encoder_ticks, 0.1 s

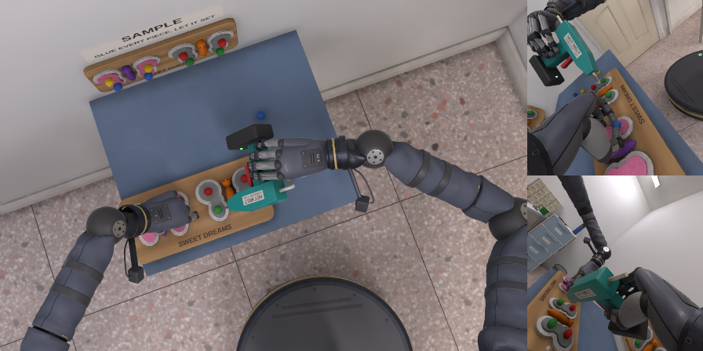R joints 61 25 -65 94 120 -34 -68, 506 120 943, 16 71 -69, -16 71 69, 22, tips 16 27 125, 22 64 126, 4 63 125, -12 62 122, -28 61 109. L joints 90 78 -106 107 119 -53 -64, 435 311 813, 0 0 -100, -21 98 0, 2, tips 18 -34 107, 19 -57 108, 6 -45 63, -10 -43 56, -22 -42 51. Torso joints 597. Base. Camera 318 136 2164, 14 -2 -99, -13 -99 0
2738,2333,1303,3120,3411,1662,1275,22,16,27,125,22,64,126,4,63,125,-12,62,122,-28,61,109,3072,2937,840,3263,3404,1442,1318,2,18,-34,107,19,-57,108,6,-45,63,-10,-43,56,-22,-42,51,597,0,0,2048

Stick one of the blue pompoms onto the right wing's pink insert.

2738,2336,1304,3123,3410,1663,1275,7,15,60,112,20,48,119,4,56,123,-11,57,120,-28,60,109,3073,2938,840,3265,3402,1443,1321,0,18,-38,105,19,-52,106,6,-45,63,-10,-44,55,-22,-42,51,597,0,0,2048
